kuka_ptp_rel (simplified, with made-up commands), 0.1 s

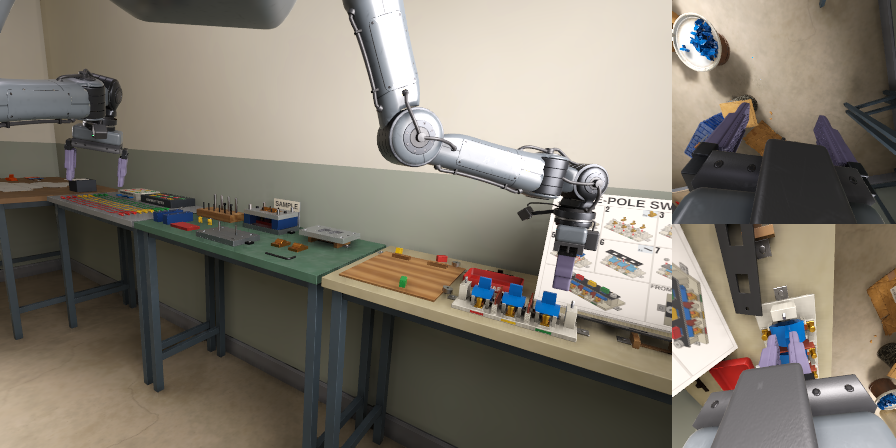R joints 2 13 82 71 6 -85 37, 98 -710 90, 0 -1 -100, -81 58 0, 17. L joints -23 15 3 129 14 -101 12, 314 358 237, 10 20 -97, 38 -91 -15, 94. Torso joints 668. Base. Camera -573 -210 334, 98 -4 -21, -3 -100 5

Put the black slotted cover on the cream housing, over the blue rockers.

R: PTP_REL {A1 0.08, A2 3.69, A3 1.14, A4 -5.14, A5 -0.53, A6 1.46, A7 -0.67}
L: PTP_REL {A1 0.01, A2 -0.01, A3 0.05, A4 0.00, A5 0.00, A6 -0.01, A7 -0.05}
